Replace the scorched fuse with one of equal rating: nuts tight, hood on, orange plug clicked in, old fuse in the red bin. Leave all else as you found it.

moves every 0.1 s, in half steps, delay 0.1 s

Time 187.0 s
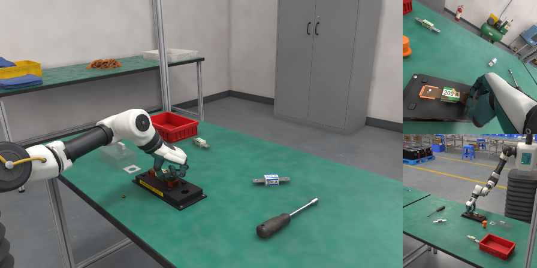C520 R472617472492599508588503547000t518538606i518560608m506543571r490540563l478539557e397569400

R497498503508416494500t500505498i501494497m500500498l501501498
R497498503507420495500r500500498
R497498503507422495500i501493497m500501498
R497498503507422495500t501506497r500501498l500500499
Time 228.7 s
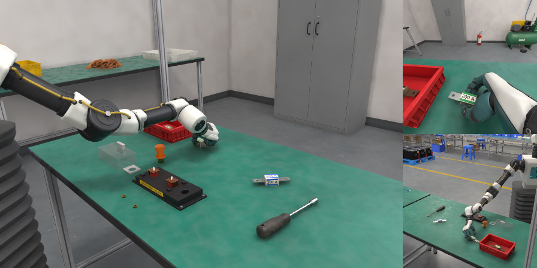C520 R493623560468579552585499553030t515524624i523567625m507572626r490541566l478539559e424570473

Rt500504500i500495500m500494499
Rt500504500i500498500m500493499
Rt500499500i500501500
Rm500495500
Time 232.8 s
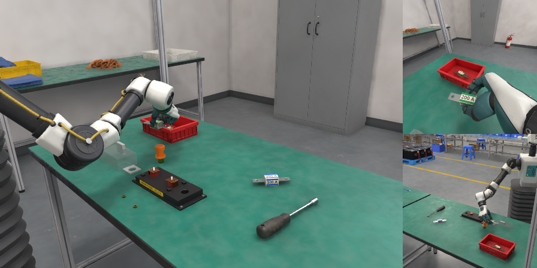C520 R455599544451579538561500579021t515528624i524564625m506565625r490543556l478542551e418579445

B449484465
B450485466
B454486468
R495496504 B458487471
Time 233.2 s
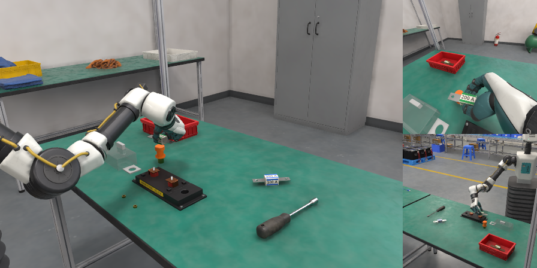C520 R462599506455579543569500572021t515528624i524564625m506565625r490543556l478542551e415579413

Ri498490497m500494498 B465489476
B474492482
B483494488
hold
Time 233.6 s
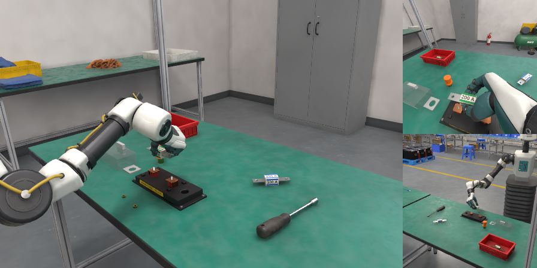C520 R464598481459579546574500567021t515529624i523564625m506565625r490543556l478542551e410579389

hold
hold
hold
hold
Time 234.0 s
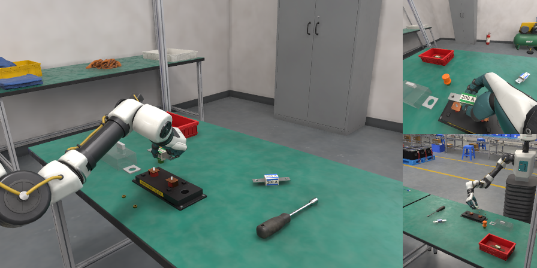C520 R465599481458579546574500567021t515529624i523564625m506565625r490543556l478542551e410579387

hold
R494508492
R495522489
R496532491
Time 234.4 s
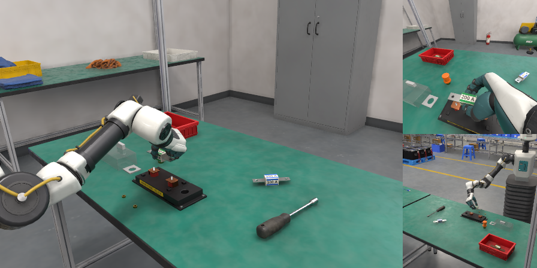C520 R465601480459579546574500567021t515529624i523564625m506565625r490543556l478542551e410579386

R498534494
R497528497
R497516497
R496506500
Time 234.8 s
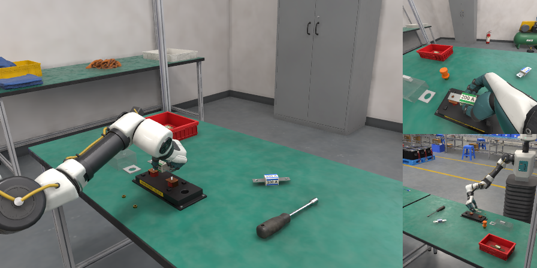C520 R465608479458579546574500567021t515529624i523564625m506565625r490543556l478542551e408581385

hold
R497496499
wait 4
R499496498
hold
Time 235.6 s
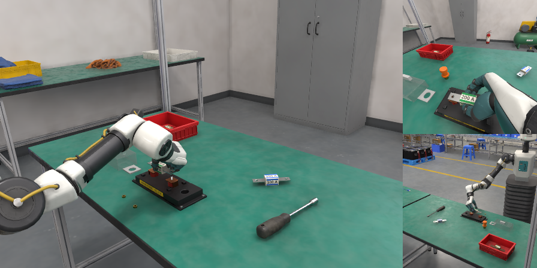C520 R465609478459579546574500567021t515529624i523564625m506565625r490543556l478542551e408581385

hold
hold
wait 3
R497506508502504499500
R496518515502508499500
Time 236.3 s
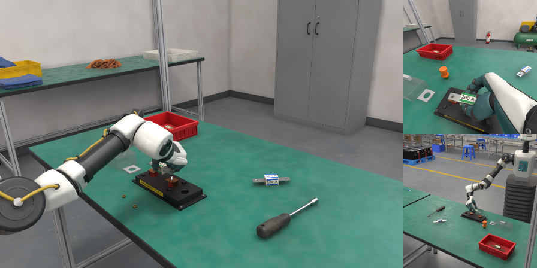C520 R465609479459579546574500567021t515529624i523564625m506565625r490543556l478542551e408581385

R495518513500508500500
R496512506
R498508501
R499506498
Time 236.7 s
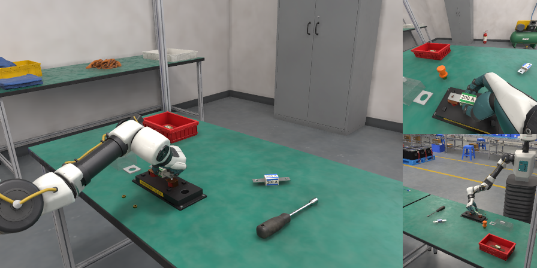C520 R465613481461578548577500564021t515529624i523564625m506565625r490543556l478542551e405583388

R497502499
hold
hold
hold
R497500499
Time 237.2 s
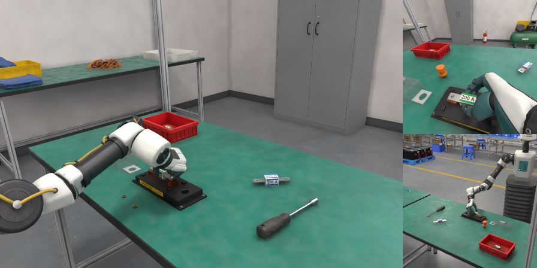C520 R465615481461579548577500564021t515529624i523564625m506565625r490543556l478542551e405583388

R497504499t502513497i499492498m500496499
Rt501504499i500497499m500499500
R497498499t500499500i500501500m500501500
Rt500497500i500503500m500503500
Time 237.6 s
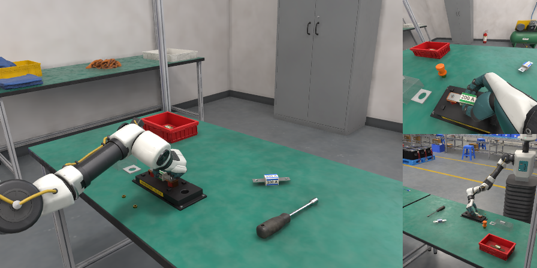C520 R465616481461578548577500564022t515528624i524565626m506566626r490543556l478542551e404583388

Rt500495500i500505500m500505500
Rt500489500i500512500m500511500r500500503l501498504
Rt500491500i500510500m500508500r500499504l500499503
Ri500506500r500498507l501498506
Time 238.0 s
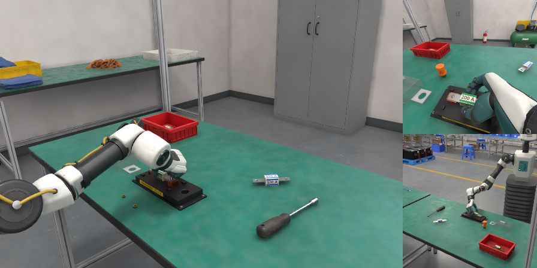C520 R465616481461578548577500564039t515520624i524574626m506574626r490542558l478541553e405583388

Rt500499500r500499504l500499503
Rr499501503l500500503
Rr500500502l500500502
Rr500500502l501499502
Rl501500501
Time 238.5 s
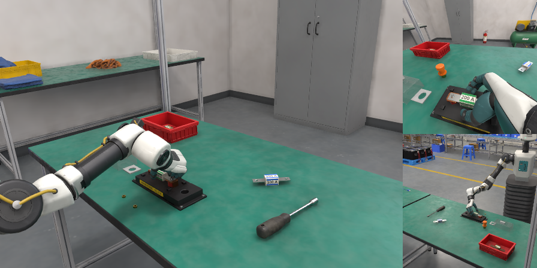C520 R465616481461579548577500564045t514517624i524577626m506576626r490541564l478539558e405583388

Rr500499501l500500501
Rr500499501l500500501
R498494501
R498478501r500500501
R496460500499500498500
R490448496496498495500
R482446493492496491500
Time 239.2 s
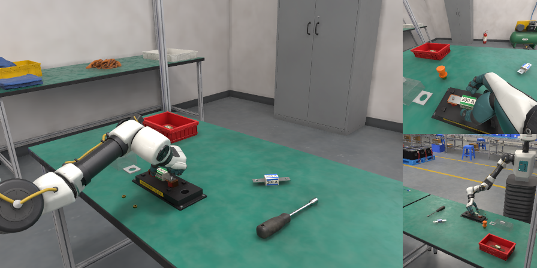C520 R465612481461579548577500564045t514517624i524577626m506576626r490540566l479539560e405583387

R471454488485492485500
R461468486480488478500
R454482483479486476500
R450490480479488476500
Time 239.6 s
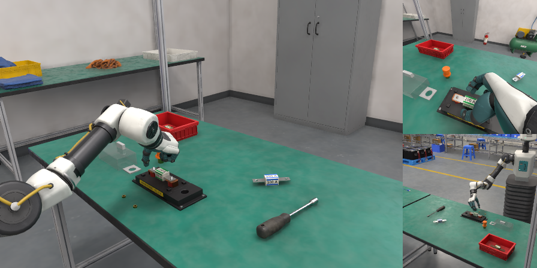C520 R459603478468587537573498568045t514517624i524577626m506577626r490540566l479539560e404584386

R448494481477488477500
R448496481477488477500
R450496480477488477500
R450496480477488477500
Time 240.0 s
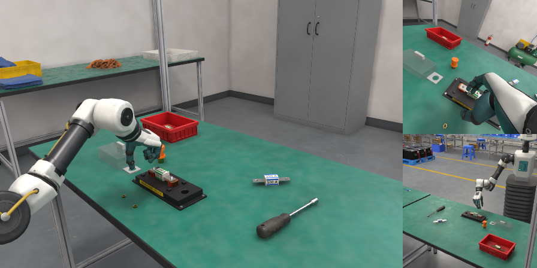C520 R449603473482596519567497575045t514517624i524577626m506577626r490540566l479539560e396589388

R454496483481488480500
R459496485484490483500
R471496488488492488500
R482498494492496492500
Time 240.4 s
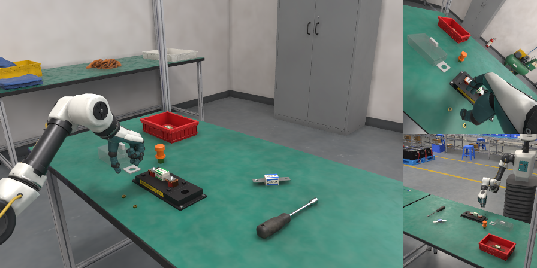C520 R440602469497600504560498580045t514517624i524577626m506577626r490540566l479539560e385594393

R492498497
R496498500497500499500
hold
hold
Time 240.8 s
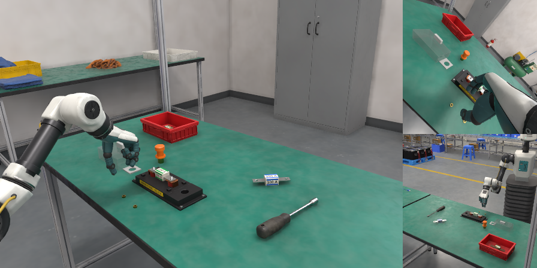C520 R438603468500600500558499581045t514517624i524577626m506577626r490540566l479539560e382595395

hold
R497496499
Rt501499500i500501500
Rt500493501i498509501m499490495
Rt500483501i495518501m499477480
Rt500477500i493524499m499470462
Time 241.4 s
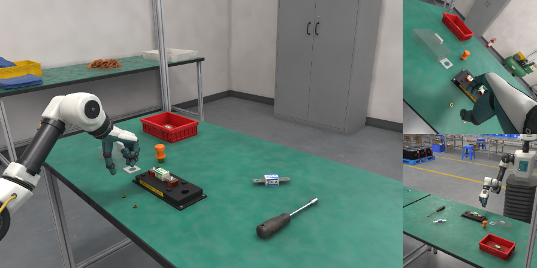C520 R438603468500600500558500581047t515515625i523580626m506574624r490540566l479539560e382595395

Rt500478497i494518497m500479459
Ri496510497m501492473
Rm501497490
Rm501500495
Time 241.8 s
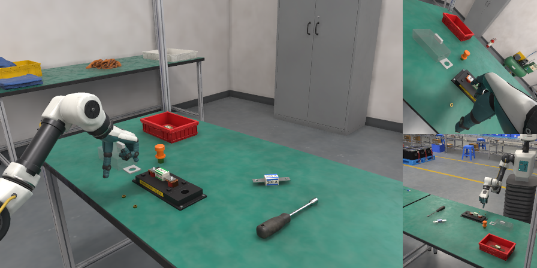C520 R438603468500600500558500581070t515489623i516604624m506544579r490540566l479539560e382595395

Rm500500497
hold
hold
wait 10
R496514500500496500500t501507502i500495502
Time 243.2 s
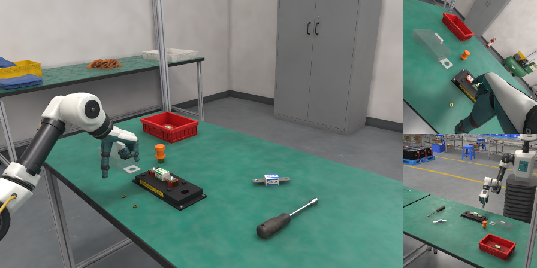C520 R438603468500600500558500581072t515487623i515605624m506543575r490540566l479539560e382595395

R496532500500494500500t501517501i500482498
R495546498500494500500t500517498i500483498
R495550498500492500500t500513494i500489494
R495540498t500511487i501488484
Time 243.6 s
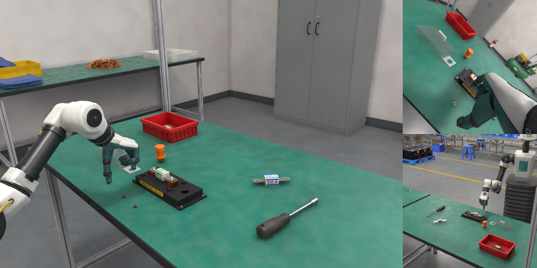C520 R438609467500600500555500583048t515502624i515589623m506543575r490540566l479539560e380596392

R497524499502496499500t501510486i501489486
R498508501502498499500t501511489i501491490
R497500499t501512495i501491498
Rt501509498i502488500
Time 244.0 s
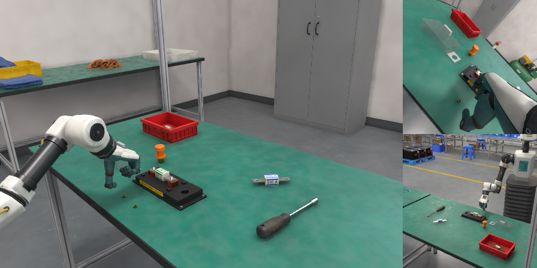C520 R438616467500600501552500585028t516516608i516575608m506543575r490540566l479539560e379597389

Rt501510499i501493500
Ri501495500
hold
Rt500495500
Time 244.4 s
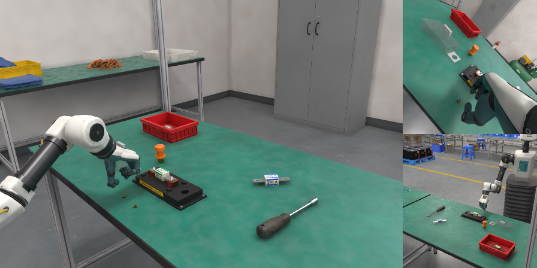C520 R438616467500600501553499585011t517529607i518565608m506543574r490540566l479539560e379597389

Rt500498499i501495498m500500498r500500499l500500499
Rt500499500i500499500m500501500r500499500l501500500
Rt500504499i500496499m500500499r500500499l500500499
Rt500503501i499502501m500500501r500500501l500500501
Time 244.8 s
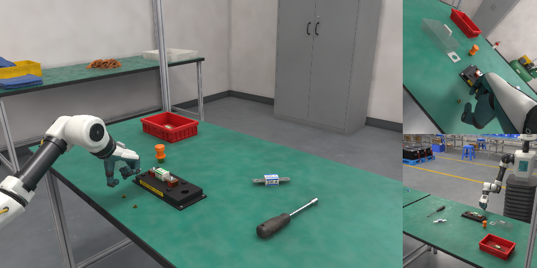C520 R438616467500600501553499585010t517527606i519561607m506544573r490540566l479539559e379597389

Rt500503499i500498499m500499500r500500499l500500499
Rt500501500i499502500m500500501r500500501l500500501
hold
hold
hold
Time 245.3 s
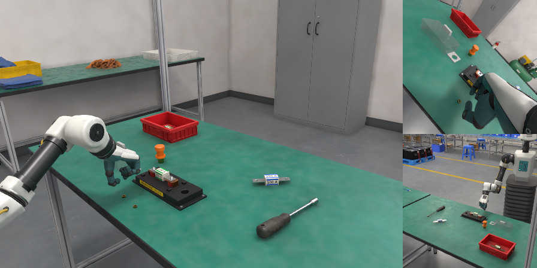C520 R438616467500600501553499585007t517531606i518562607m506543574r490540566l478539560e379597389

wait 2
R498518501500504500500
R498540501498508501500
R498542501498508501500
R500534500
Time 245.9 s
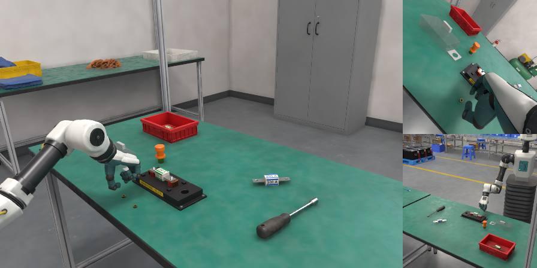C520 R438620467500600500555500584007t517531606i518563607m506543574r490540566l478539560e377598389

R498526501
R498522501
R497518499
R497514499
